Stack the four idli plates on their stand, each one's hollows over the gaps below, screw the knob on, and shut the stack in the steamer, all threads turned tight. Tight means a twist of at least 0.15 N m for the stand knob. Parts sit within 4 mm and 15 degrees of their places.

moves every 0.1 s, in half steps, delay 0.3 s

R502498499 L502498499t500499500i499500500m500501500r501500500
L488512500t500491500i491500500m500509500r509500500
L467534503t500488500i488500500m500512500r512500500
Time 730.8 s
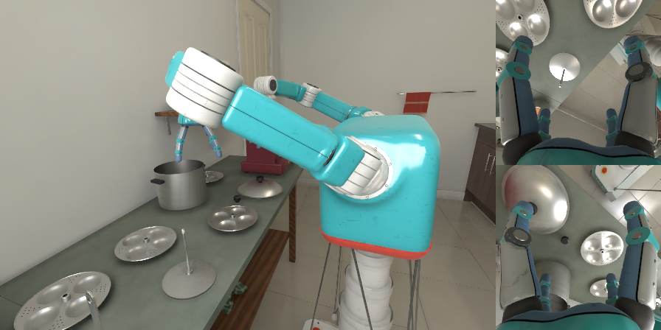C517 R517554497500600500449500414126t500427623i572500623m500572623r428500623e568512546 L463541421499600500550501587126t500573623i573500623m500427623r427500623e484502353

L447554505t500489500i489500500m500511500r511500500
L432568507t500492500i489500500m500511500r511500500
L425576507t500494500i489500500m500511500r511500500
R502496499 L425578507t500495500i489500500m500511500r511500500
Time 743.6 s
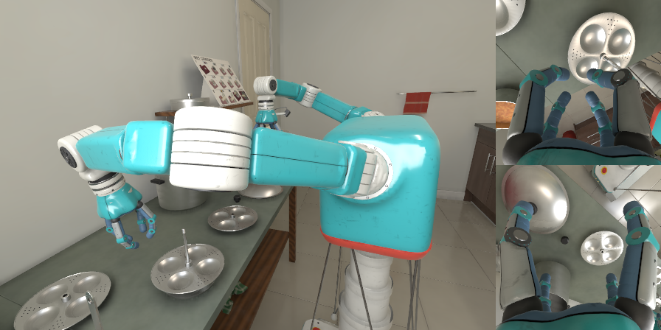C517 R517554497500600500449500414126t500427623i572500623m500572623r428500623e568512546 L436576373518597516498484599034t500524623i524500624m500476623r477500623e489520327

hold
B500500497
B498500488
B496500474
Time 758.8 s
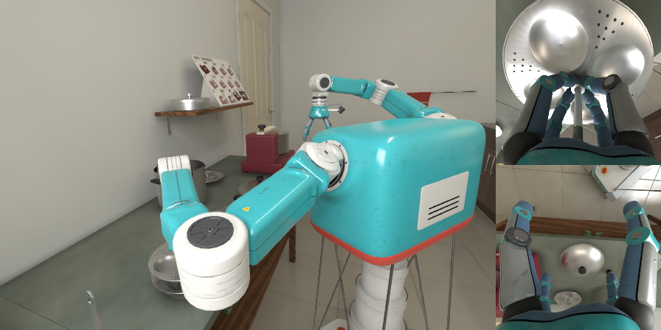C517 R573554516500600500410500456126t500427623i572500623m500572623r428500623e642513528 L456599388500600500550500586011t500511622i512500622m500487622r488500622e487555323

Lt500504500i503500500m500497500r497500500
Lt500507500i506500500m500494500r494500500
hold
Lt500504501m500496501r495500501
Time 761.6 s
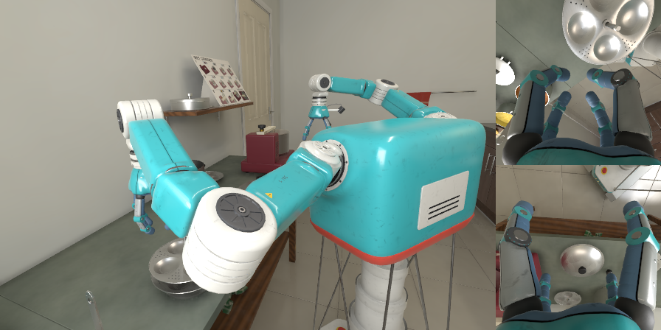C517 R573554516500600500410500456126t500427623i572500623m500572623r428500623e642513528 L450567368499600500531500595034t500524623i523500624m500477623r477500623e493545319

hold
B500500498
B500500491
B500500480
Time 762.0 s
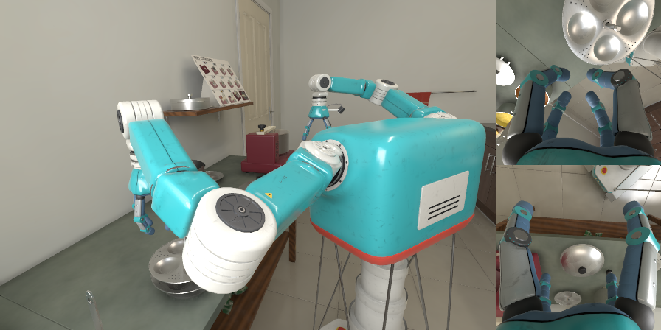C517 R573554516500600500410500456126t500427623i572500623m500572623r428500623e642513528 L450567368499600500531500595034t500524623i523500624m500477623r477500623e493545319

L501498502 B500500467
R503498498 B500499458
B500498449
B500498441
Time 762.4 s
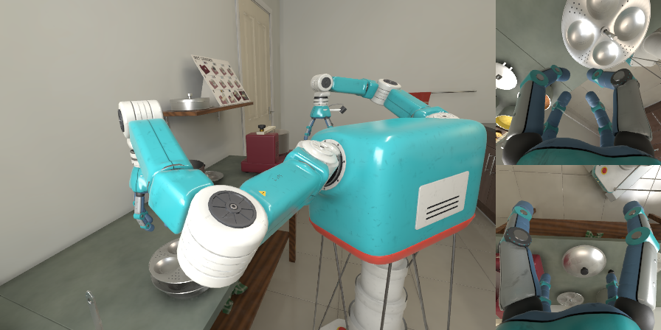C517 R576554516500600500409500459126t500427623i572500623m500572623r428500623e644513527 L448567373499600500534500594034t500524623i523500624m500477623r477500623e491545321

L500498500 B500496434
B500495429
R503498501 B500494424
L499498503 B500493420
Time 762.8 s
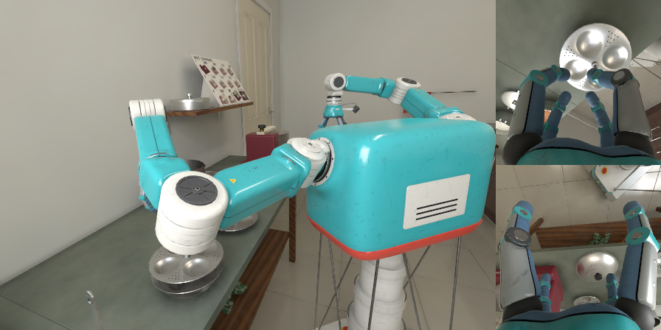C517 R588554518500600500404500471126t500427623i572500623m500572623r428500623e659513519 L444567392499600500545500589034t500524623i523500624m500477623r477500623e478545336

B500491418
B499489419
R500498500 B498488422
L501498497 B498485425
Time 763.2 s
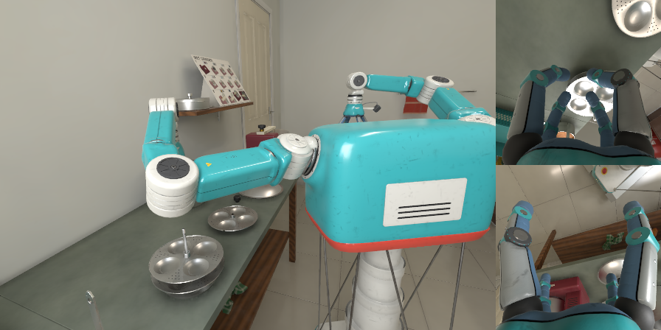C517 R613553517500600500400500495126t500427623i572500623m500572623r428500623e679513503 L442567431499600500566500575034t500524623i523500624m500477623r477500623e462545365

B497483429
B497481434
B497480440
B497477449
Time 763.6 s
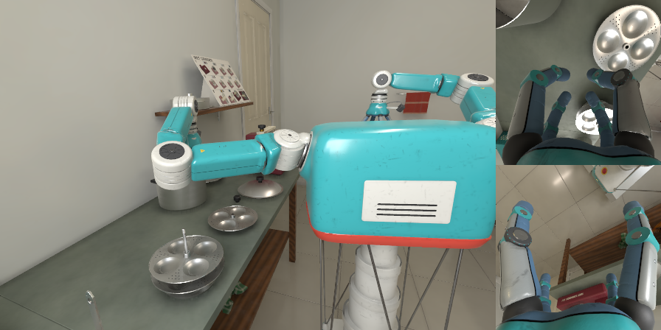C517 R632553512500600500401500516126t500427623i572500623m500572623r428500623e696513482 L447567464499600500580500560034t500524623i523500624m500477623r477500623e453545399

L499498498 B496476458
B496475464
B496473471
R501498502 B497473479
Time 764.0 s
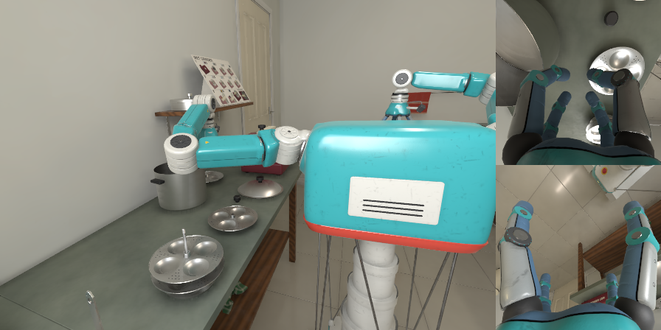C517 R650554505500600500406500535126t500427623i572500623m500572623r428500623e706513464 L459567494499600500590501543034t500524623i523500624m500477623r477500623e451545427

hold
R497496499 L498498497 B506471494
B519471498
L507496505 B534473516
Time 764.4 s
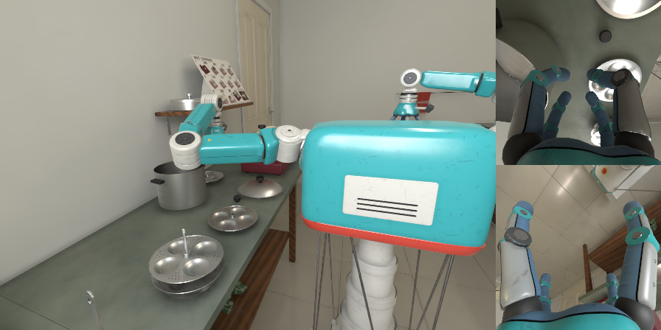C517 R655554501500600500409500541126t500427623i572500623m500572623r428500623e708513455 L463567502499600500593501537034t500524623i523500624m500477623r477500623e451545438

L501500506 B545475525
B554476525
L501496497 B559477525
B561479525
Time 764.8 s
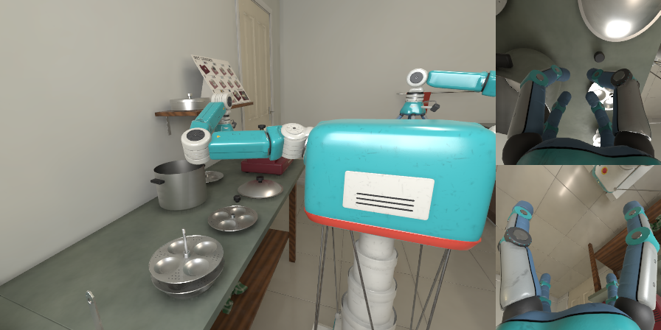C517 R664554507500600500411500546126t500427623i572500623m500572623r428500623e714513456 L472567518499600501595500532034t500524623i523500624m500477623r477500623e457545452

R498498501 B559480525
B554480526
L498498497 B544481526
B531482526
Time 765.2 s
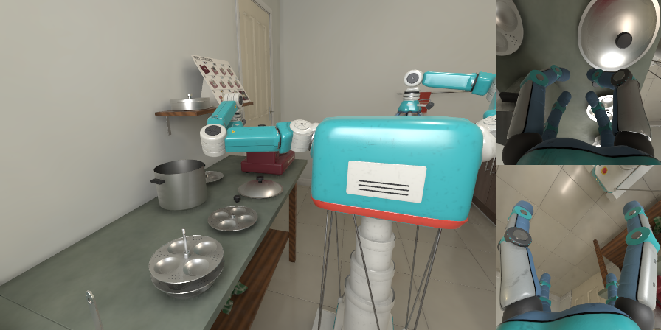C517 R675554530500600500411500545126t500427623i572500623m500572623r428500623e724513478 L483567540499600500595501532034t500524623i523500624m500477623r477500623e467545473

R497496495 B517482526
hold
hold
hold
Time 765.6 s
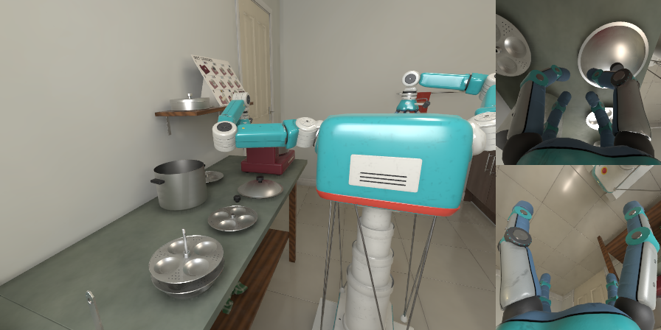C517 R682554544500600500411500545126t500427623i572500623m500572623r428500623e732513494 L490567554499600500595501532034t500524623i523500624m500477623r477500623e475545489

hold
L501498502
hold
hold
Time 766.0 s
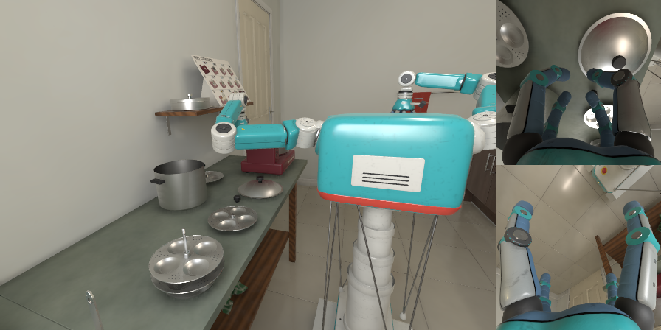C517 R678553547500600500409500541126t500427623i572500623m500572623r428500623e732513500 L487567548499600501593500536034t500524623i523500624m500477623r477500623e476545484

hold
B500500500
R500504500e501516506 L500504500
R499516498e503542512 L499514498e501518502
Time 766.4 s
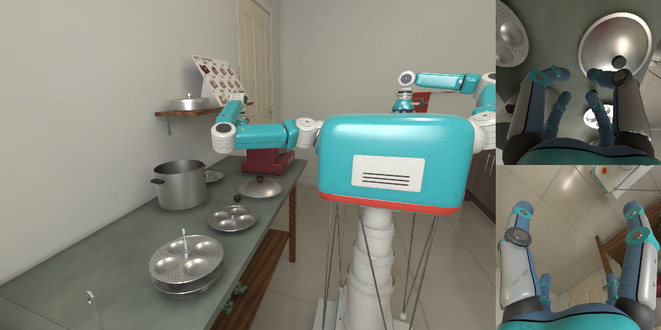C517 R678554547500600500409500541126t500427623i572500623m500572623r428500623e732513501 L487567548499600500593500537034t500524623i523500624m500477623r477500623e475545484

R500532500e504566519 L500528500e503534501
R501544502e505578520 L500542500e503542501
R500546500e505572516 L500546500e502540496
R499544498e504566514 L499546498e503542498
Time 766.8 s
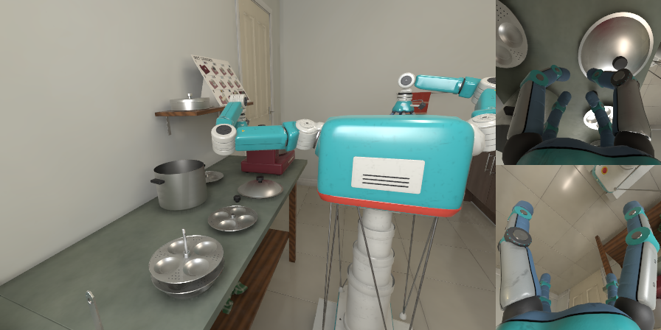C517 R678557547500600500409500541126t500427623i572500623m500572623r428500623e732517502 L487570548499600500593501537034t500524623i523500624m500477623r477500623e476547484

R499538498498500501500e503556512 L499536498e504540500
R500534500e502552511 L500534500e503536501
R500532500e502550511 L500532500498500501500e503534501
R499536498e502552511 L499536498e503538501
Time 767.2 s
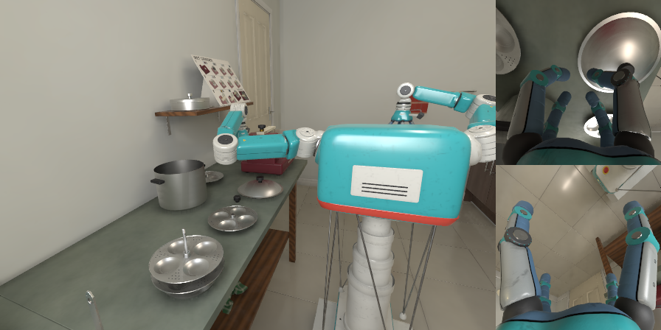C517 R679567547500600500409500541126t500427623i572500623m500572623r428500623e733533505 L487580548499600500593500537034t500524623i523500624m500477623r477500623e476556483

R499534498e502550511 L499534498500500500500e504536500
R499534498e502552511 L500536500e504538500
R499536498e501556513 L499536498e504542500
R499534498e501556513 L499534498e504542500
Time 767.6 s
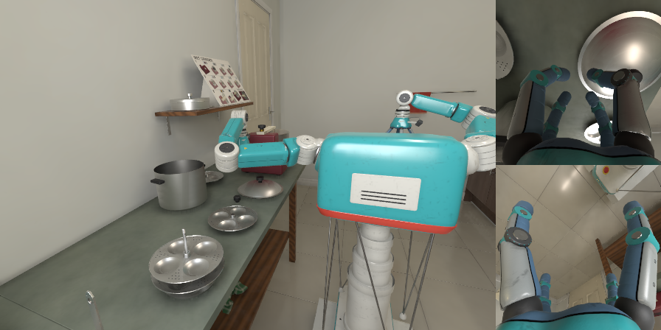C517 R678575547500600499409500541126t500427623i572500623m500572623r428500623e734544508 L487588548499600500593501537034t500524623i523500624m500477623r477500623e477564484

R499522498502500499500e498548513 L499524498e505536501
R499506498e498528508 L501510497502500499500
Re499508503
hold
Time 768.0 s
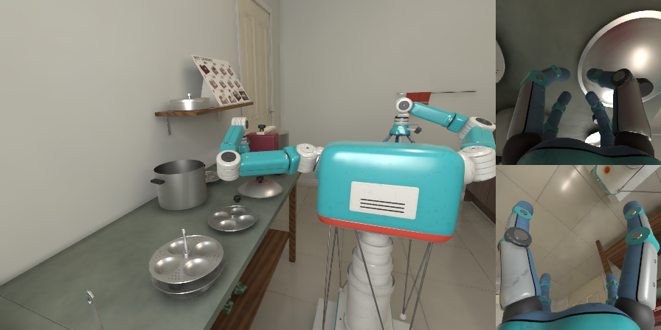C517 R678583547500600499409500541126t500427623i572500623m500572623r428500623e734555510 L487596548499600500593501536034t500524623i523500624m500477623r477500623e478572484

hold
hold
L476512514500492500500
L451524531500482500500
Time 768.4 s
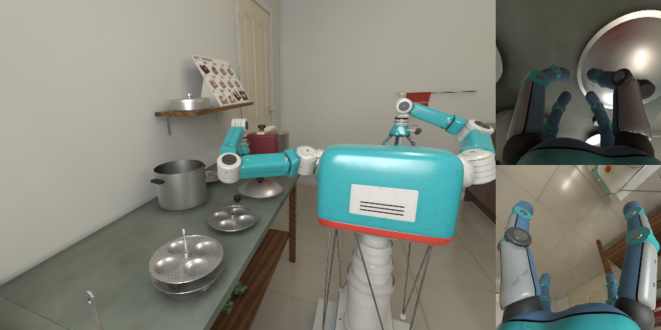C517 R678583547500600500409500541126t500427623i572500623m500572623r428500623e734559512 L487597548499600501593500537034t500524623i523500624m500477623r477500623e478575483

L431528548500472500500
L418524555500468500500
L412516559500466500500
L410510560501466502500
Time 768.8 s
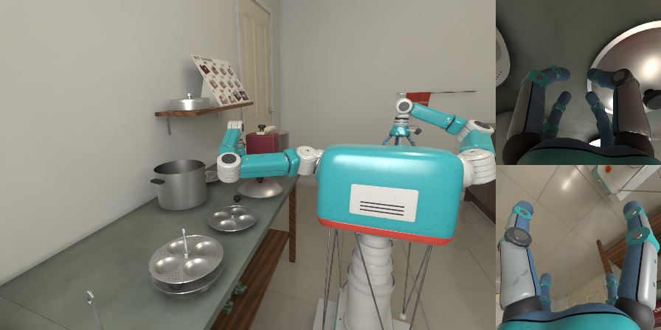C517 R678583547500600500409500541126t500427623i572500623m500572623r428500623e734559512 L482600551500600500591500543034t500524623i523500624m500477623r477500623e478575485

L407502559501472502500
L405498556501480502500
L407494552501488502500
L413494549
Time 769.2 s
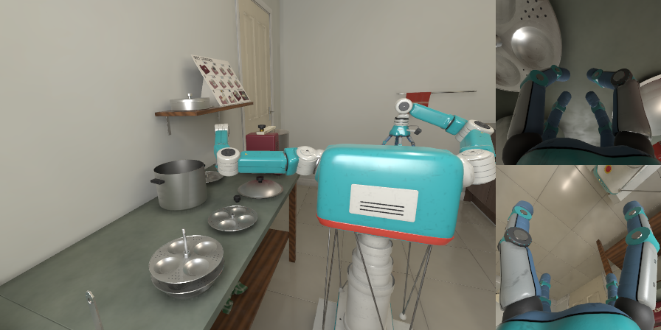C517 R678583547500600500409500541126t500427623i572500623m500572623r428500623e734559512 L461604565500600500575500566034t500524623i523500624m500477623r477500623e477572496

L424498540e519486588
L440504533e521492583
L464504518
L485498506
